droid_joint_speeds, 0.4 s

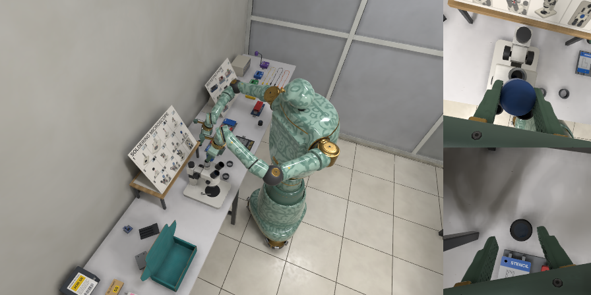R joints 57 69 -71 106 72 -78 -90, 483 -411 81, 34 -15 -93, -41 -91 0, 56. L joints 97 8 -71 75 114 -109 -127, 558 -38 347, 23 -26 -94, -75 -66 0, 40. Torso joints 339. Base. Camera 880 819 1443, -27 -61 -75, -92 40 1

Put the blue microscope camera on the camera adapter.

[0.00, 0.00, 0.00, 0.01, 0.00, -0.01, 0.01, 0.49, -0.05, -0.15, 0.02, -0.25, -0.13, 0.08, -0.15, 0.72, 0.000, 0.000, 0.000, 0.000]
